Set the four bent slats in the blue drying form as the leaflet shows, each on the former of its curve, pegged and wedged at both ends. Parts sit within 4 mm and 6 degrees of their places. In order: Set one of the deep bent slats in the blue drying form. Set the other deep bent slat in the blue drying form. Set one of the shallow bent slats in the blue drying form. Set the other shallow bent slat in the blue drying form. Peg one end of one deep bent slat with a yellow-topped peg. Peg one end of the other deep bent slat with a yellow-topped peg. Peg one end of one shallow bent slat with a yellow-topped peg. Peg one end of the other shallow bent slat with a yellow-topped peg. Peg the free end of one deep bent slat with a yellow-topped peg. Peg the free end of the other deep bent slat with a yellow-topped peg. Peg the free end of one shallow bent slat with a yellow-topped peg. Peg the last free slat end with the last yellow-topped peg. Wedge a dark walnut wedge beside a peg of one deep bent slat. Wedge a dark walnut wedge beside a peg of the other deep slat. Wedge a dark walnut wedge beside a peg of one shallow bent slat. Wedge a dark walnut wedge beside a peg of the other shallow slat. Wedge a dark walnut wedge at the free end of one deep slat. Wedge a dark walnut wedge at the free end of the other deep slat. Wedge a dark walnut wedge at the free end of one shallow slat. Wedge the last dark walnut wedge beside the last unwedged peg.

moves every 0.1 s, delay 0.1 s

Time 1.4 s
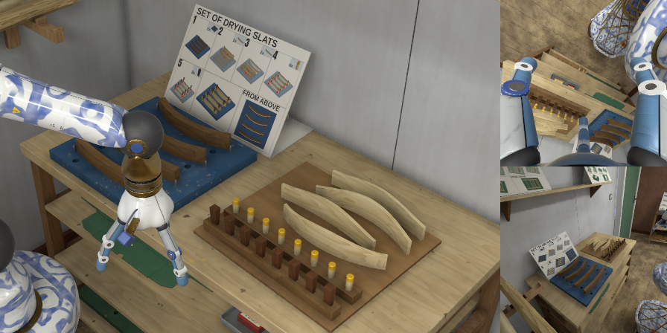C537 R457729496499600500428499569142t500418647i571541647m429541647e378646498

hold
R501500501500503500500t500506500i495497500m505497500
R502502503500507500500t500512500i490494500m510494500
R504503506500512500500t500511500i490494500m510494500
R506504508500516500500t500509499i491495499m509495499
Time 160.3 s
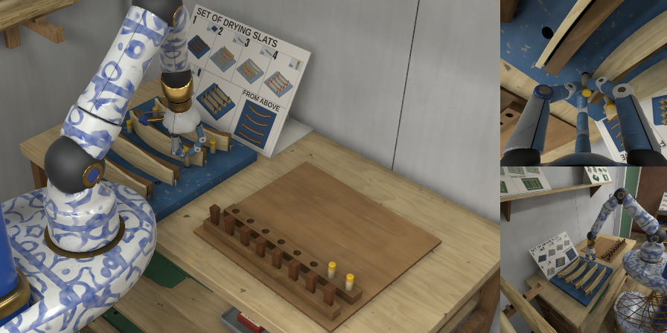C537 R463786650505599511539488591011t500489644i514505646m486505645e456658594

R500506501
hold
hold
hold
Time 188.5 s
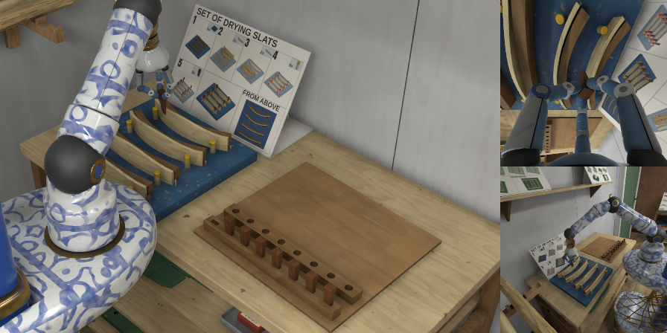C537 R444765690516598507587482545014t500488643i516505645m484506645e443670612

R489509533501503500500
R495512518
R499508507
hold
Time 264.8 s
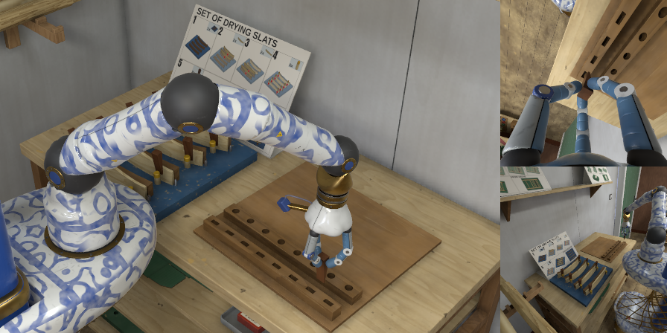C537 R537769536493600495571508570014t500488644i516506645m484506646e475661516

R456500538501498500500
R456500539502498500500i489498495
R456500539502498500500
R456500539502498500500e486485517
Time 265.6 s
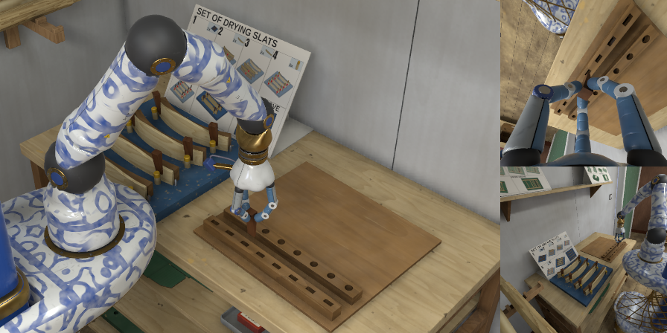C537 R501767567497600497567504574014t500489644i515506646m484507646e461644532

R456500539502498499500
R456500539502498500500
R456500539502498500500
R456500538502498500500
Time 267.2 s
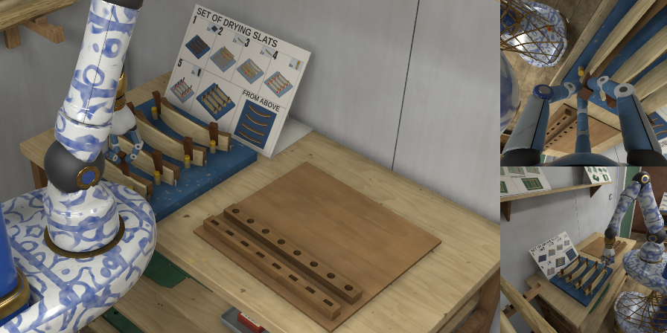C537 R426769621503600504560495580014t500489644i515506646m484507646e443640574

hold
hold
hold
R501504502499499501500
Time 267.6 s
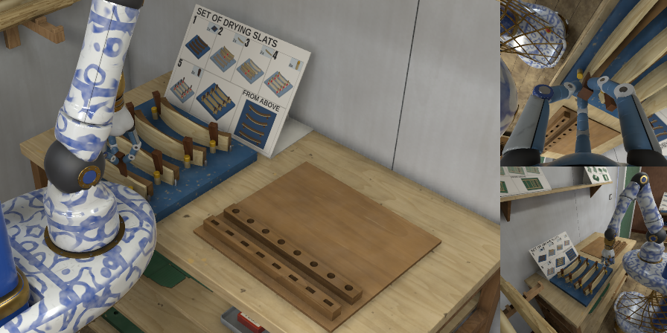C537 R426769622503600505560495580014t500489644i515507646m484507646e443641575

R502510503497498502500
R503515503
R503517502
R505512499
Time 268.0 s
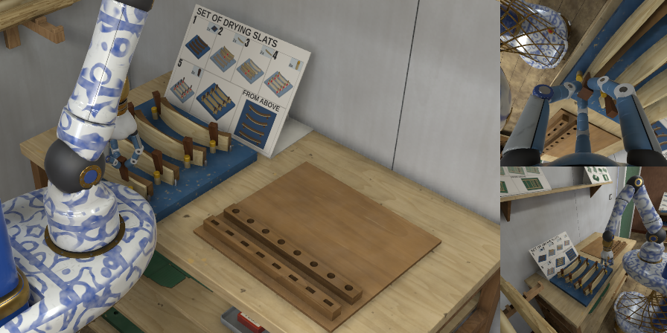C537 R427774623501600502558498581014t500489644i515507646m484507646e446644579

R509506495
R511502493
R510500494
R505500496
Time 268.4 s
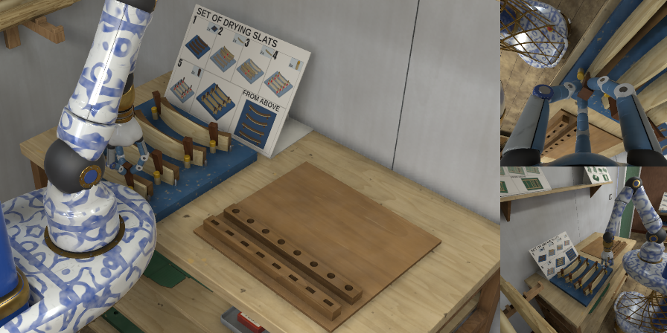C537 R430777621501600502558498581014t500489644i515507646m484507646e447645581

hold
R500500500
Rt500501499
hold
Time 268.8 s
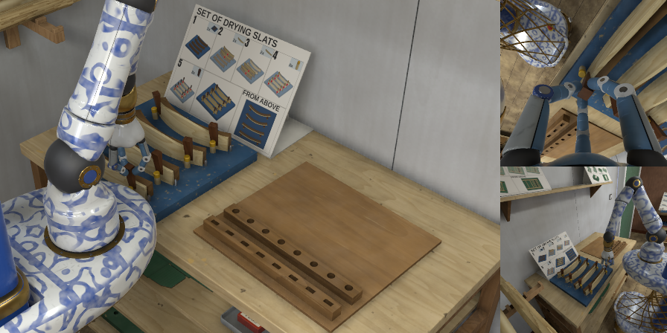C537 R431777620501600502558498581014t500489644i515507646m484507646e448645580

hold
R500502500
R500503500t500501500i491499496m509499496
R500502500i497500499m503500499
Rt500499500i501500500m499500500
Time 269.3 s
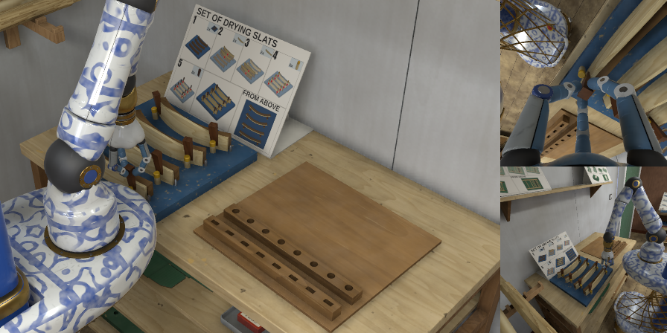C537 R431778620501600502558498581015t500488644i516507646m484507646e448645581

Rt500498500i501501500m499501500
Rt500497500i501501500m499501500
Rt500497500i502501500m498501500
Rt500493501i505503500m495503500
Rt500492501i505504500m495504500
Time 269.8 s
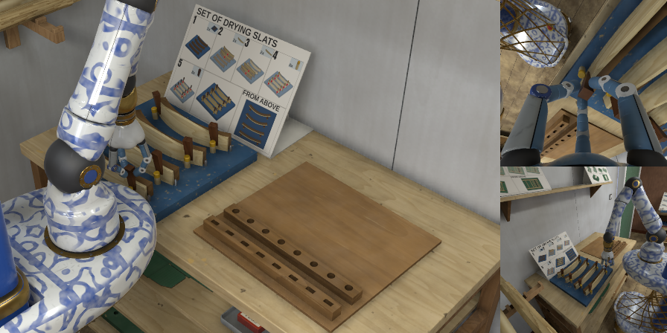C537 R431778620501600502558498581020t500485644i518508646m482508646e448645581

Rt500492501i503504500m497504500
Rt500495501
Rt500497501
R500495500
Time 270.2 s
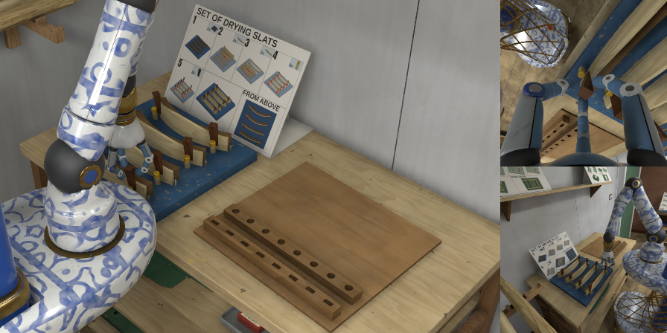C537 R431778620501600502558498581033t500476645i522512646m478512646e448645581

R500491499
R499488499
R500488498
R502489495500500499500
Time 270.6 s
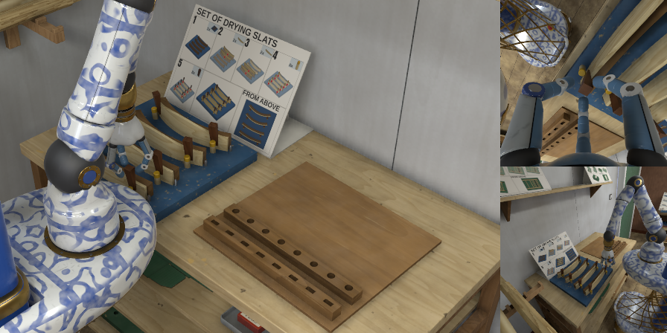C537 R431775620501600502558498581034t500475646i522512646m478512646e447644578

R504490491501500499500i500501501
R507494488502500498500
R508498486502499498500
R505500490
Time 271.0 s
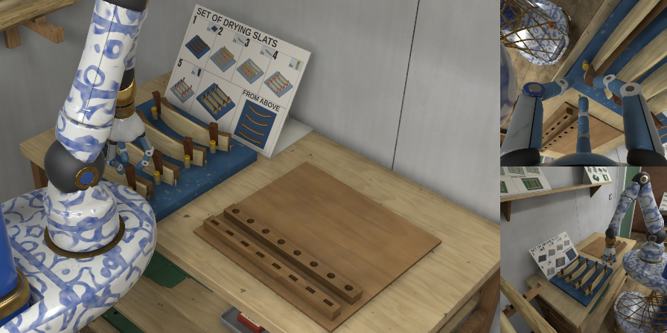C537 R432771617503600504558496581034t500475646i522513647m478512646e444640572

hold
hold
hold
hold
R501502500
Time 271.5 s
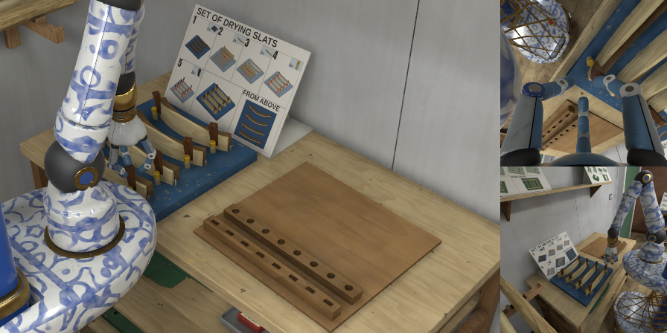C537 R433771614504600504558494582034t500475646i522513647m478512646e443639570

R501504501e505503505
R500506501e505504506
R500506500e503503506
R500505500e502502506
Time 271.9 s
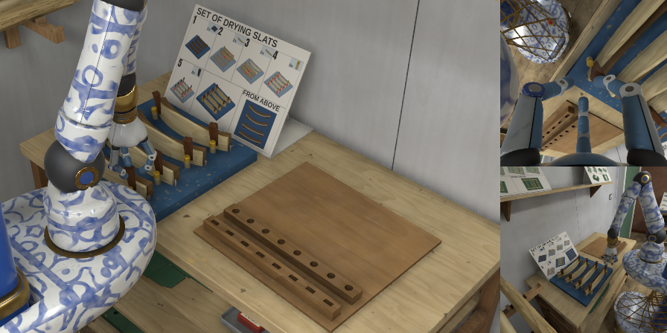C537 R434772614504600504558494582034t500475646i522513647m478512646e444640572

R501504501e502502505
R501504501e501502505
R500504500e501502504
R500502500
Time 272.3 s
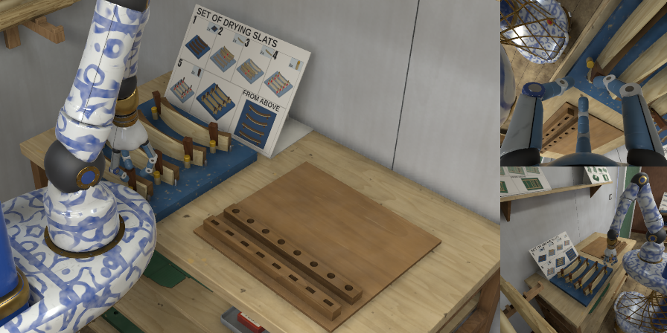C537 R434774615504600504558494582034t500475646i522513647m478512646e445641574

hold
hold
hold
R500496500
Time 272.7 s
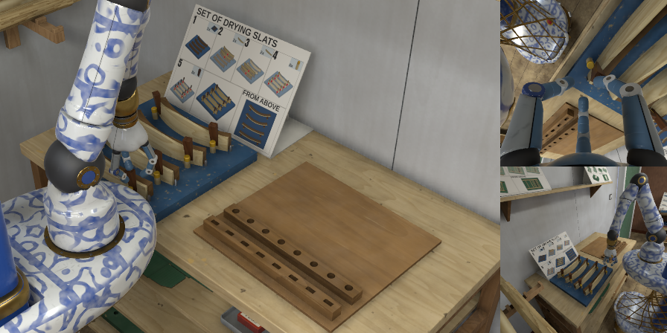C537 R434775615504600504558494582034t500475646i522513647m478512646e445641575

R500492500
R502490502
R506491506501500499500
R515495515502500499500
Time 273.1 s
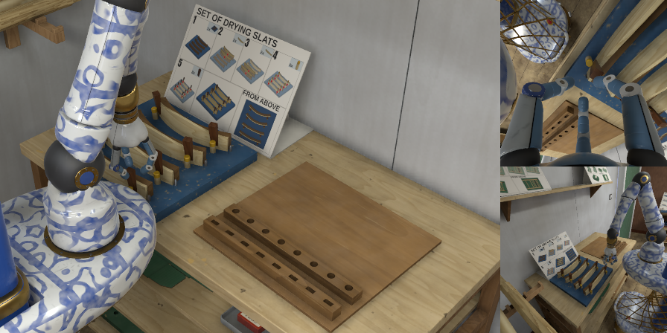C537 R435772615504600504558494582034t500475646i522513647m478512646e445640572

R522498523503500498500
R526500527504500498500
R525500527504500498500
R520499520503500498500
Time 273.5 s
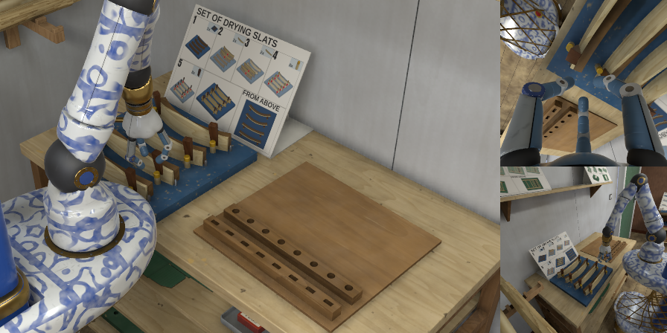C537 R444771625506599509557489581034t500475646i522513647m478512646e448642573

R512499513
R505499506
R502500502501500499500
hold
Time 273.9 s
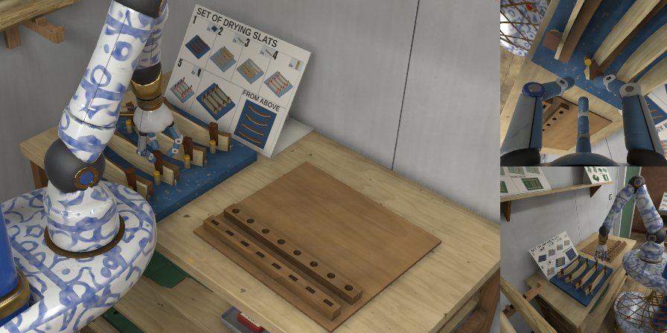C537 R448771630507599510557487581034t500475646i522513647m478512646e451644575

hold
hold
R500503499
R500507500
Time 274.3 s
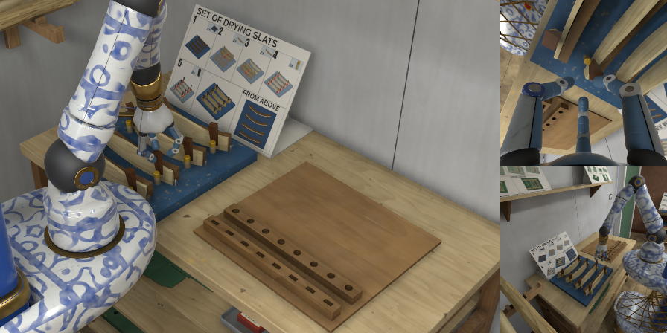C537 R449771630508599511557486581034t500475646i522513647m478512646e451644575

R500507500
R500505501
R500504500e505504503
R500504501e505504504
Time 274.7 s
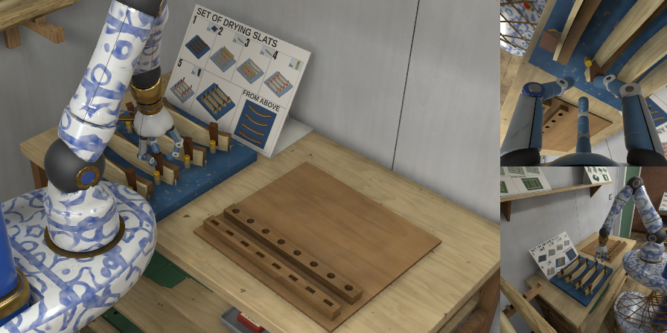C537 R449774630508599511557486581034t500475646i522513647m478512646e451645577

R501505501e502503504
R501504501
hold
R500500500
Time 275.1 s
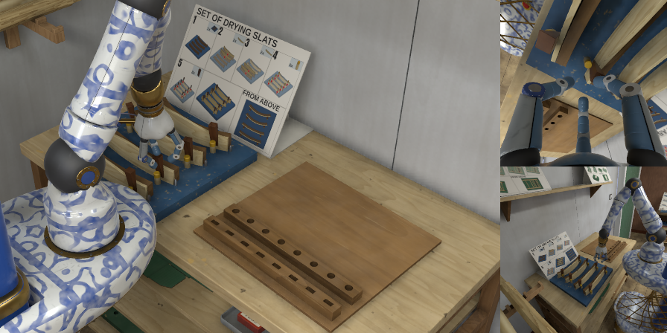C537 R449776630508599511557486581034t500475646i522513647m478512646e452646578

hold
hold
R500496500
R501493500
R504494504500499500500
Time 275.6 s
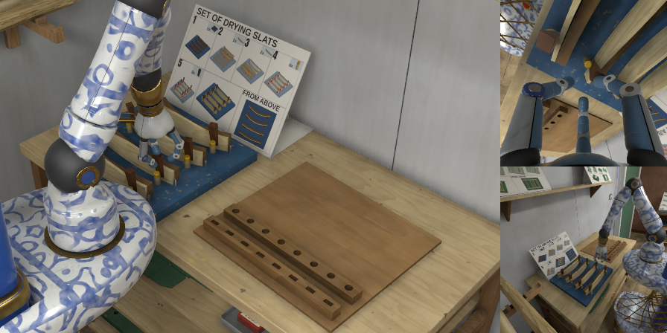C537 R449775630508599511557486581034t500475646i522513647m478512646e452646578

R510497510500497500500
R520499519501493499500
R528499526502490499500
R532498530502489499500
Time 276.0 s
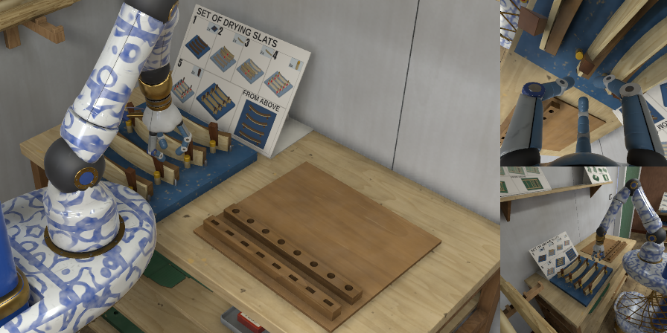C537 R455774636508599512551485585034t500475646i522513647m478512646e456647578

R532498530502490499500
R524499523502492498500
R515499514501495499500e512510501
R507499506501498499500e507505500
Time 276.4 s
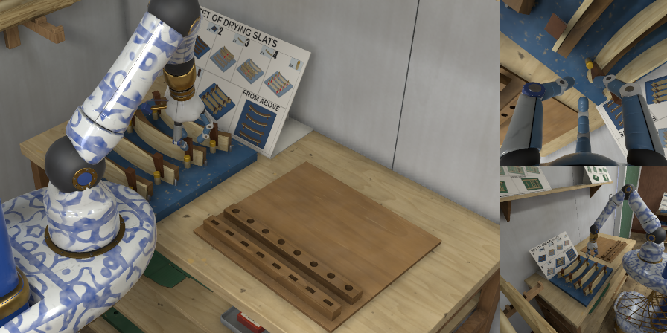C537 R466773646507599515540484590034t500475646i522513647m478512646e465654579

hold
hold
hold
hold
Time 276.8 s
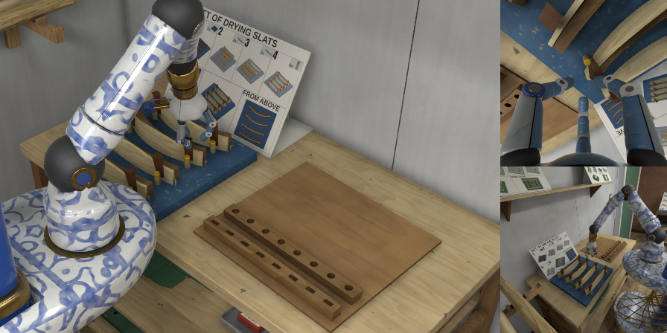C537 R467773647507598516538483591034t500475646i522513647m478512646e467655579

R500503501
R500506502
R500507502
R501505501
R500503500
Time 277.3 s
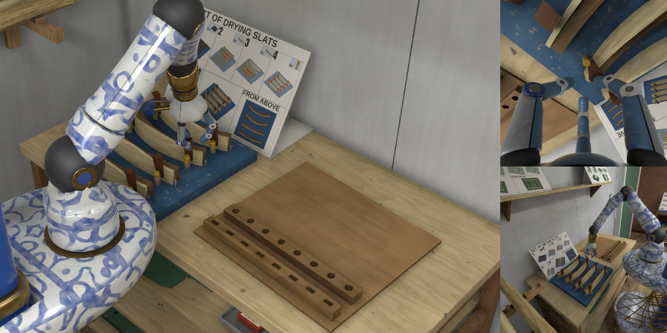C537 R467775648508598516538483591034t500475646i522513647m478512646e467656580

hold
hold
hold
hold
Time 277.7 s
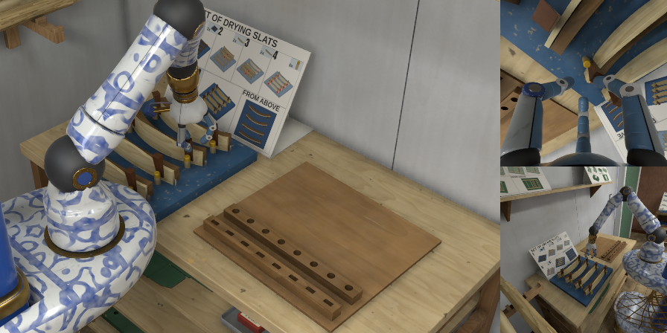C537 R467776648508598516538483591034t500475646i522513647m478512646e467657581

R500496500
R501492501
R503492503
R508494508
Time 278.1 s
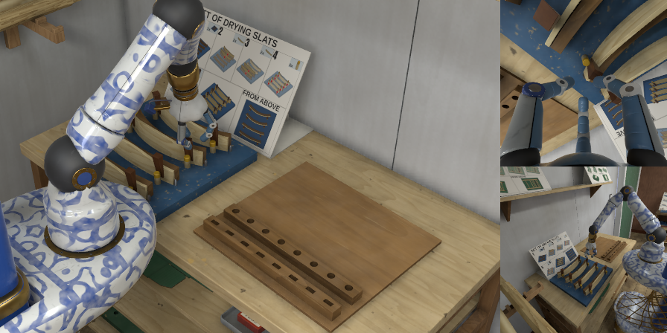C537 R468774649508598516538482591034t500475646i522513647m478512646e467656580

R516497517
R524499525
R528500529
R527499528
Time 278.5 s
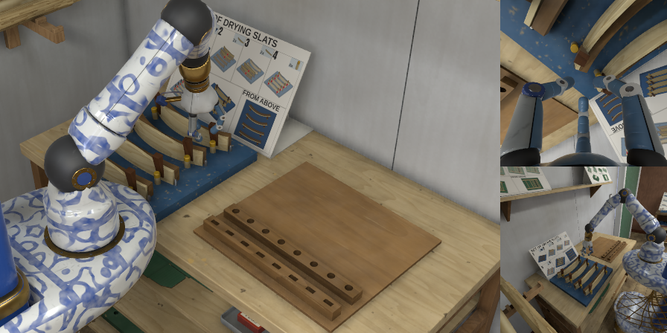C537 R475773656507599515538483591034t500475646i522513647m478512646e471660582

R520499521
R513500513e506512506
R506500506e504506502
hold
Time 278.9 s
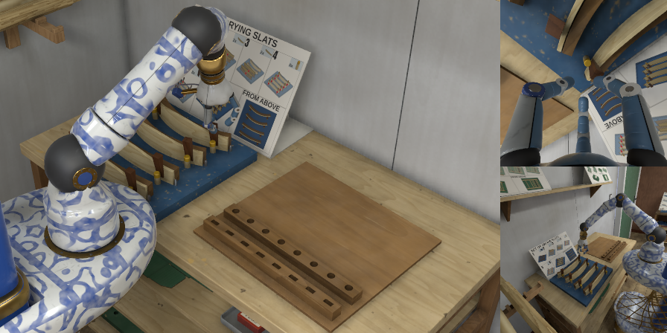C537 R482773664507599515538483591034t500475646i522513647m478512646e475667586

hold
hold
hold
R500502500
R500504501
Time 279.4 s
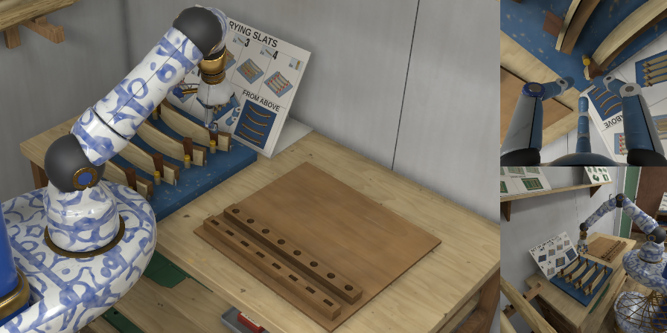C537 R483773664508598516538483591034t500475646i522513647m478512646e475668586

R500505501
R500505500
R500505500
R500505500
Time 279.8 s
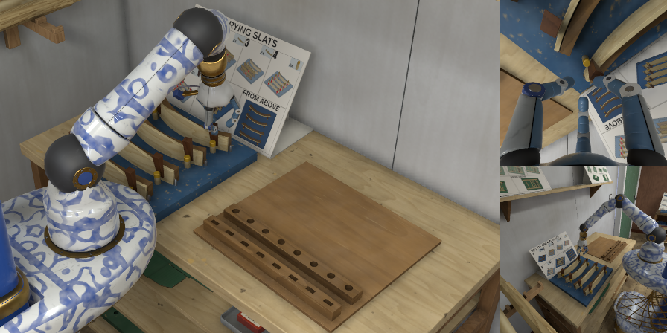C537 R483775665508598516538483591034t500475646i522513647m478512646e475669587

hold
R501501500
hold
hold
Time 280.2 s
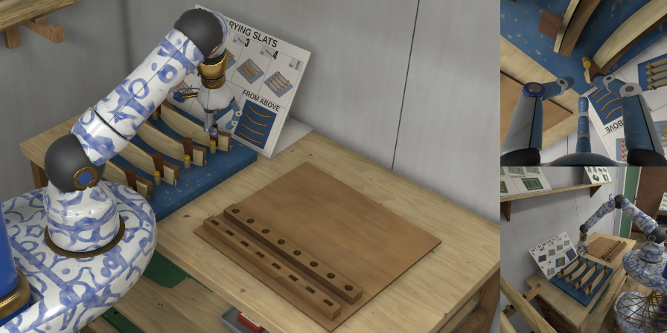C537 R483777665508598516538483591034t500475646i522513647m478512646e475670587

hold
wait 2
R500496500
R499491500
R497488502500501500500
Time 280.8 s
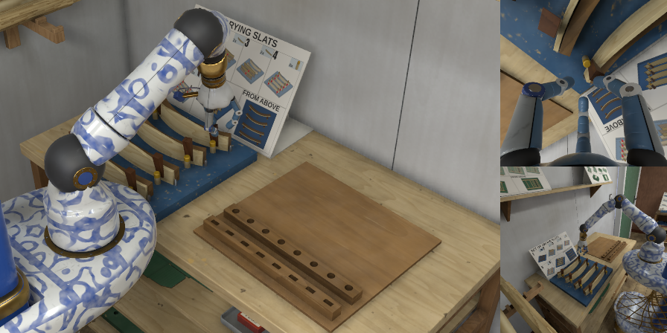C537 R483776665508598516538483591034t500475646i522513647m478512646e475669587

R492489506500504500500
R480493516500509500500
R468497525500514500500
R461500531500517500500e475505531
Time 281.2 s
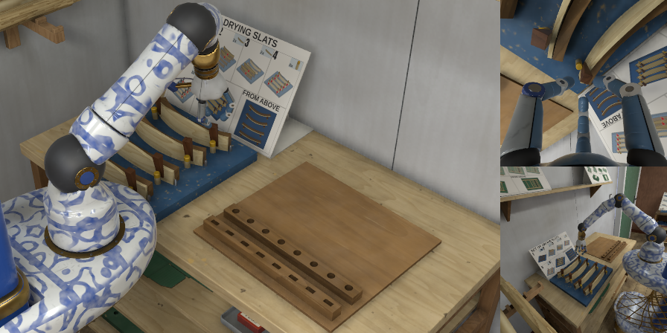C537 R478772669509598515546482587034t500475646i522513647m478512646e472667589

R458500533500518500500e473509533
R458500533500518500500e471511533
R457500534500519500500e468513532
R458500534501519500500e467516531
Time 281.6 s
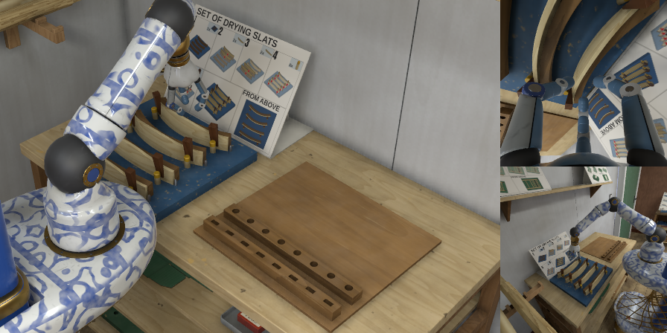C537 R463772682513598512564482574034t500475646i522513647m478512646e461671603

R459500533501519500500e466519530
R460500532500518500500e466523528
R464500529500516499500
R473501521501512499500
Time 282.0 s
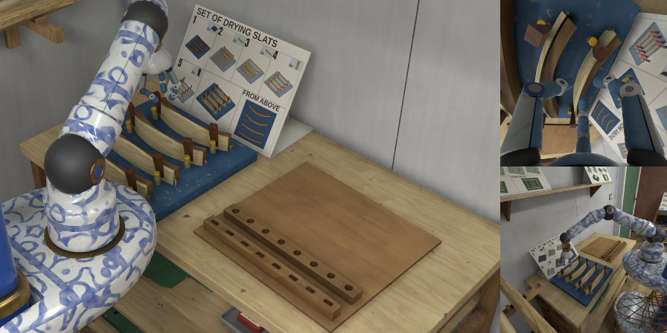C537 R444772698517598508584482551034t500475646i522513647m478512646e446679616

R483500513501507500500
R492499506501503500500
R498500502
hold
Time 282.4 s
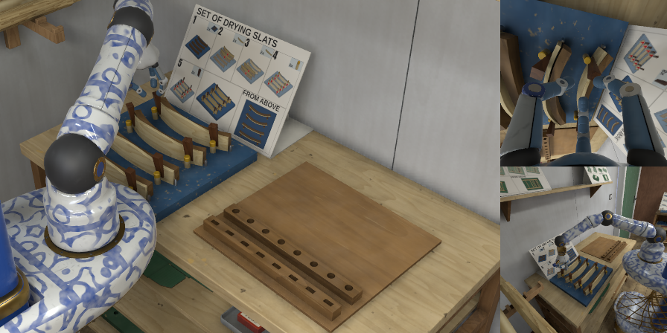C537 R437772703518598507588480543034t500475646i522513647m478512646e438685622

R501500500500500500500
hold
hold
hold
R499501503
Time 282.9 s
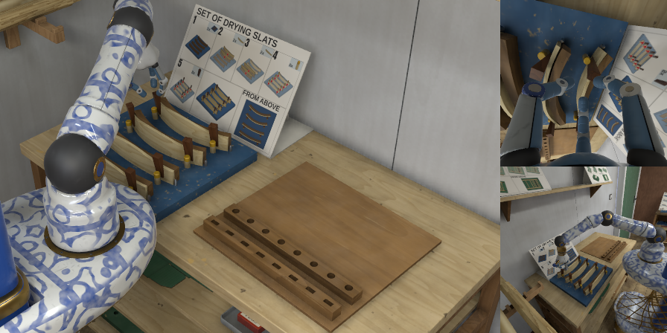C537 R437772703518598507588480543034t500475646i522513647m478512646e438685622

R498502507
R497503509
R497504508
R499507505
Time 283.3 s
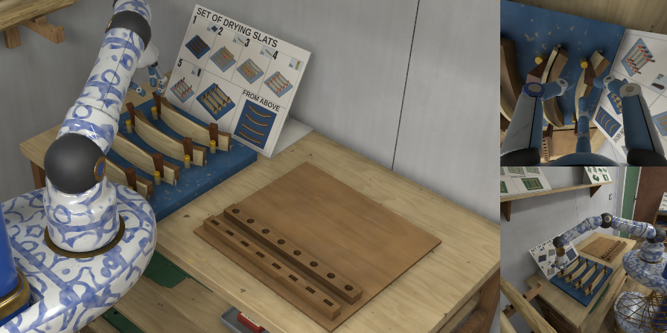C537 R436773706518598507588480543034t500475646i522513647m478512646e436688624

R501511503
R501513501
R501513500
R500508501
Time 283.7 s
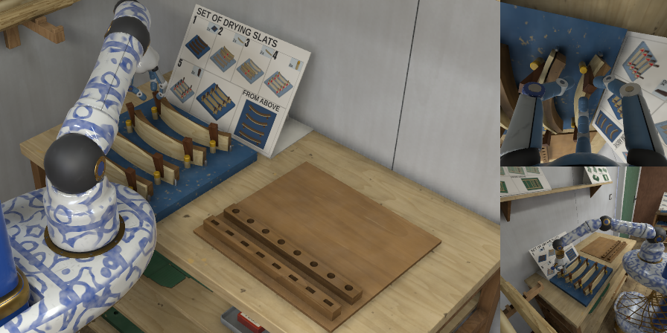C537 R437777707518598507588480543034t500475646i522513647m478512646e435692625

R499503502
R499500502
R499500502
R499500502
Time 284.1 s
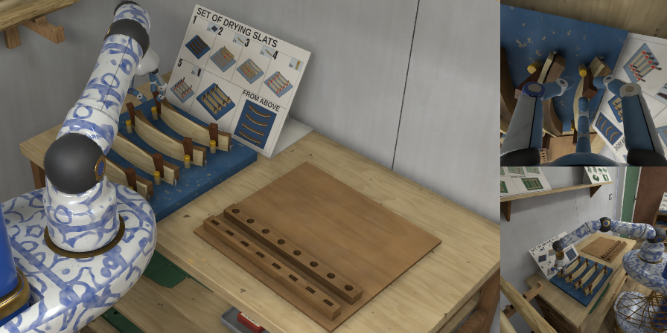C537 R436779708518598508588480543034t500475646i522513647m478512646e435694626

R499500502
R499499502
hold
R500500501
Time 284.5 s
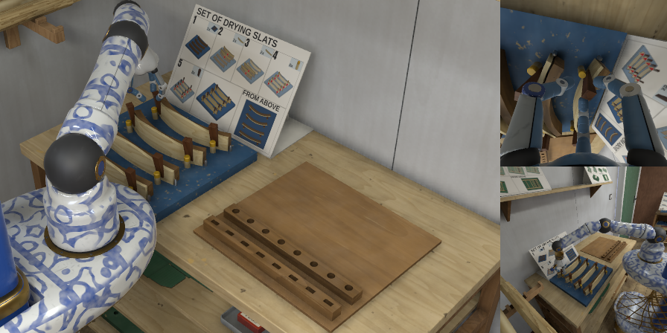C537 R436779709518598508588480543034t500475646i522513647m478512646e434695626

hold
hold
hold
R501499498
R501498497
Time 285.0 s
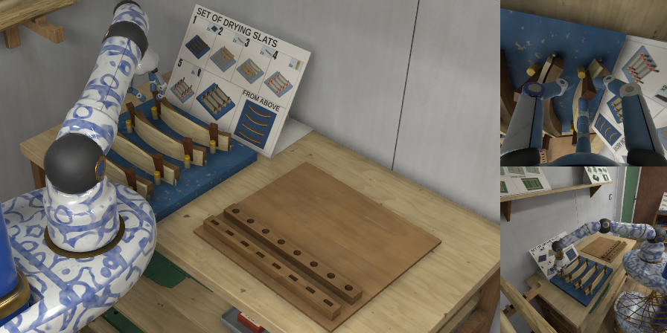C537 R436779709518598508588480543034t500475646i522513647m478512646e434696626

R500493498
R499488499
R499486499
R499487498
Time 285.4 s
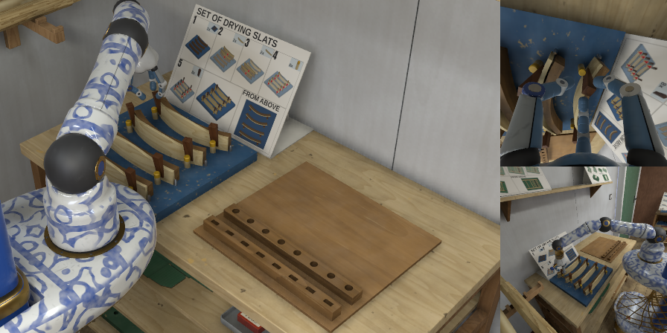C537 R436776708518598508588480543034t500475646i522513647m478512646e434693626

R500489496
R502492492
R504496489499500501500
R504498489
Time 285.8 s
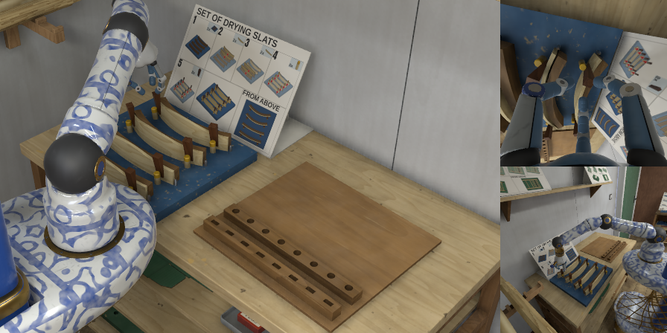C537 R436772706518598508588480543034t500475646i522513647m478512646e435689624

R503499493
hold
hold
R500500500
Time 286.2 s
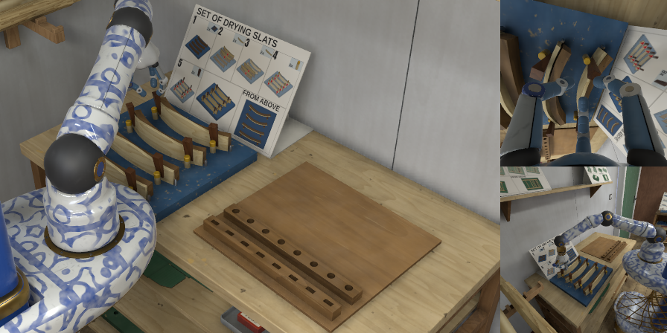C537 R437772703518598507588481543034t500475646i522513647m478512646e438686622

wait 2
R499502504
R498503507
R496504509
R497504509
